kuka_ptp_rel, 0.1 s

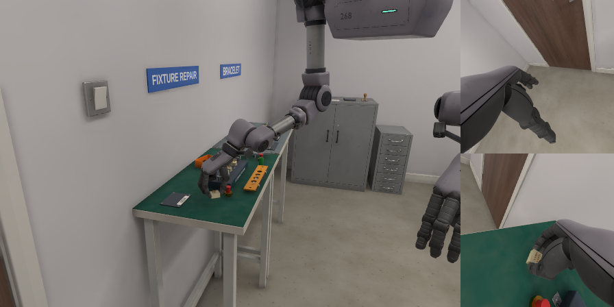R joints -12 -3 86 -22 -40 31, 395 -282 48, -1 0 -100, 94 -34 -1, 25, tips 15 26 124, 22 66 126, 5 66 125, -11 40 60, -27 37 55. L joints -20 22 121 13 -63 12, 381 348 206, 0 0 -100, -100 0 0, 96, tips 15 12 123, 26 -105 124, 5 -106 125, -16 -106 122, -40 -102 103. Torso joints 680. Base. Camera 924 469 476, -59 -75 -30, -79 62 1

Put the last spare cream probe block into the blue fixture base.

R: PTP_REL {A1 -1.59, A2 0.46, A3 4.04, A4 0.48, A5 -2.59, A6 0.30}
R: GRIP(10.1)
R: SET_little({little_x 0.0, little_y 0.5, little_z -1.0})
